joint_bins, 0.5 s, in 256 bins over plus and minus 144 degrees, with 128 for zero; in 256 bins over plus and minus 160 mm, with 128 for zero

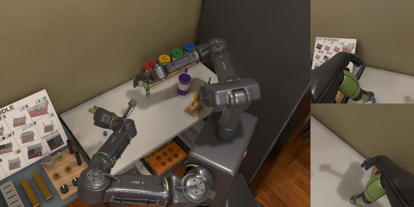R joints 104 58 -117 111 53 -65 86, 523 -295 958, 1 1 -100, 94 -35 1, 83, tips 15 -2 124, 24 95 125, 6 96 126, -10 40 66, -21 39 60. L joints 107 35 -110 121 28 -62 134, 531 19 1083, 39 -52 -76, -92 -25 -30, 80, tips 15 1 124, 23 -94 125, 6 -94 125, -10 -40 66, -22 -39 60. Torso joints 440. Base. Camera -28 694 2148, 28 -60 -75, -88 -48 5

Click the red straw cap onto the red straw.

120 114 128 124 123 135 128 221 128 128 128 128 128 128 128 128 128 128 128 128 128 128 128 128 128 128 128 128 128 128 214 128 128 128 128 128 128 128 128 128 128 128 128 128 128 128 129 128 128 128
